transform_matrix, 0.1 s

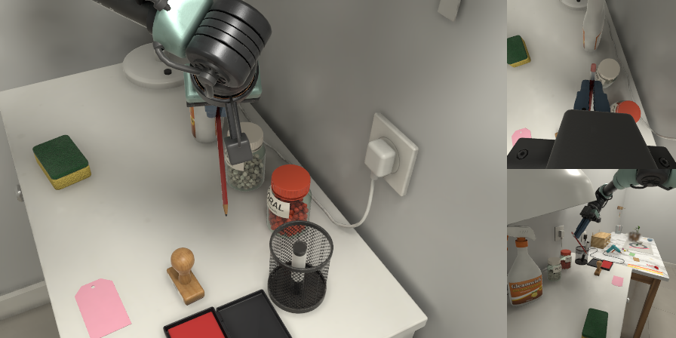R 482 -293 215, 57 29 -76, 45 -89 0, 6. Camera -54 -517 643, 70 23 -68, 32 -95 1
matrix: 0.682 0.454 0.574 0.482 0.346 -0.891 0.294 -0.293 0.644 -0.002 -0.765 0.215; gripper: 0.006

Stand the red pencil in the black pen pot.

matrix: 0.627 0.366 0.688 0.470 0.248 -0.931 0.269 -0.320 0.739 0.002 -0.674 0.235; gripper: 0.000
